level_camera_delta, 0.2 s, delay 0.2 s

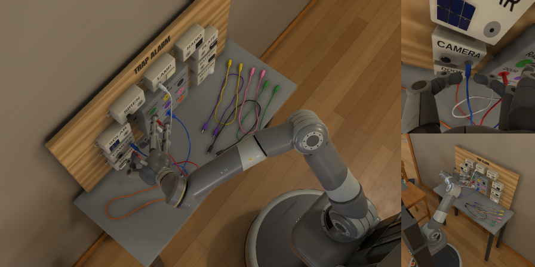R -177 1324 487, -55 50 67, 59 -33 74, 21, tips 0 -23 158, 30 122 159, 0 21 160, -30 125 157. Base. Camera 1490, 2 92 38, 100 -3 0

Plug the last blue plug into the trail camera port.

R508508497510494513500t500500500i500503497m500500500r500499500
